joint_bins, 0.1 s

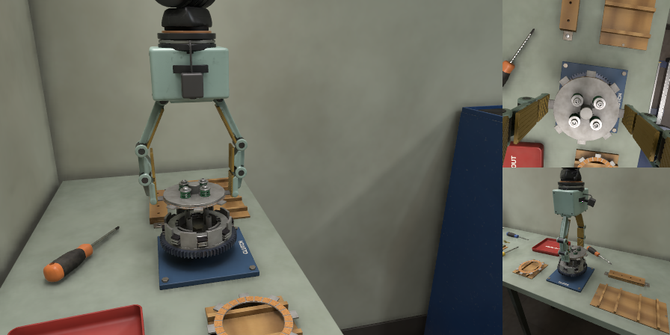R joints 1 41 103 0 36 49, 806 -19 134, 1 0 -100, -77 -64 -1, 127. Torso joints 153. Base. Camera 429 524 395, 42 -85 -32, -90 -44 0

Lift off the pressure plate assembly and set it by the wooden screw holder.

129 130 124 128 131 126 170 128 128 128 128
